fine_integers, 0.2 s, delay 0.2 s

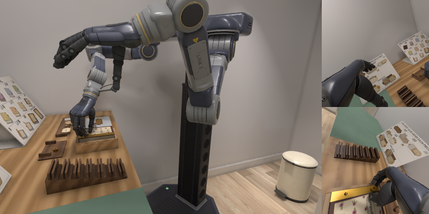R 500 -118 83, 0 0 -100, 88 47 0, 25, tips 15 27 125, 24 66 126, 6 66 126, -10 40 66, -22 39 59. L 599 177 338, 20 -45 -87, -73 52 -44, 96, tips 15 12 123, 21 -106 124, 4 -106 125, -13 -107 122, -28 -104 102. Base. Camera 781 568 371, -69 -67 -25, -70 71 2
50036,-11752,8313,16224,26896,-56,2454,1500,2668,12452,2378,6603,12555,600,6641,12587,-979,4024,6562,-2169,3901,5941,59894,17689,33796,13123,-27244,8014,9600,1503,1198,12309,2111,-10565,12424,396,-10618,12530,-1256,-10691,12154,-2814,-10437,10222,0,0,0

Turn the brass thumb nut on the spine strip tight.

50350,-11791,8443,10808,29459,111,2476,1514,2675,12454,2377,6608,12553,600,6647,12584,-983,4039,6528,-2152,3900,5943,59912,17741,33778,13126,-27246,8005,9600,1501,1196,12309,2112,-10563,12425,396,-10616,12531,-1257,-10691,12154,-2815,-10435,10223,-14,9,-1
